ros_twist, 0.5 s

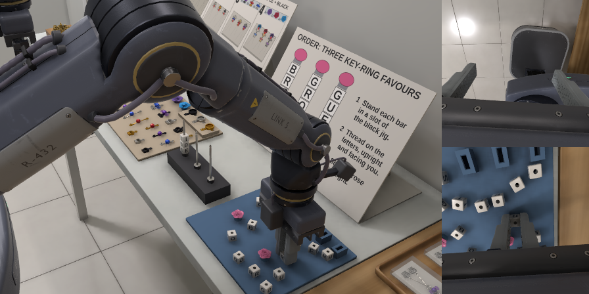R 572 -179 22, 0 0 -100, 2 -100 0, 13. L 262 217 230, 0 0 -100, 0 -100 0, 110. Base. Camera 230 -654 615, 35 75 -56, 91 -42 0

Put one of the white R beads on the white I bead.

right_twist: {linear: {x: -0.002, y: 0.020, z: 0.098}, angular: {x: 0.00, y: 0.01, z: 0.02}}
right_gripper: {position: 0.007}
left_twist: {linear: {x: 0.000, y: 0.000, z: 0.000}, angular: {x: 0.00, y: 0.00, z: 0.00}}
left_gripper: {position: 0.110}
cmd_vel: {linear: {x: 0.000, y: 0.000}, angular: {z: 0.000}}
